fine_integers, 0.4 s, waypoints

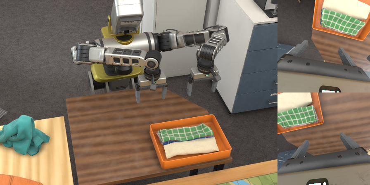R 447 15 994, 1 0 -100, -3 -100 0, 104. L 459 248 995, 1 0 -100, -3 -100 0, 103. Base. Camera 1632 -407 2164, -71 22 -67, 28 96 2
44741,1513,99407,31374,-423,147,10380,45910,24780,99461,-31406,518,-141,10329,0,0,0

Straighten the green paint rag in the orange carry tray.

37632,-2031,100238,31399,-73,91,10880,38810,24045,100194,-31431,191,-105,10929,-2,0,-1
